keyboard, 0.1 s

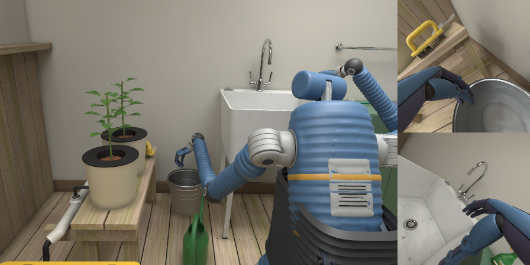R 686 296 1654, -21 92 34, -47 -40 79, 116, tips 15 -27 139, 23 111 142, 6 111 142, -11 112 137. L -88 884 1870, -2 99 16, 99 0 15, 0, tips 15 -35 144, 23 -45 142, 6 -45 142, -10 -46 137. Camera 1244, 1 33 95, 100 -3 0

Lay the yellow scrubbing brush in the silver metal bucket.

L> a7 r11 s5 j1 thumb 0 2 0 index 0 -2 0 middle 0 -2 1 ring 0 -2 -1
